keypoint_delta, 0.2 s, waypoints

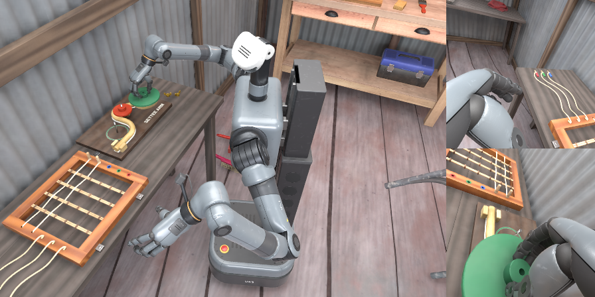R -354 900 1213, 2 100 0, -81 2 -59, 30, tips 16 23 123, 25 69 124, 6 70 124, -14 42 56. L -202 801 469, -66 63 41, 44 -12 89, 96, tips 17 13 122, 29 -106 123, 6 -107 125, -18 -107 121. Base. Camera 1077, 1 72 69, 100 -1 0

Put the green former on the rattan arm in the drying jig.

R381500420489501488507499512t502525493i499489497m500487495r500500500 L501499499500501500500501500 B500500500
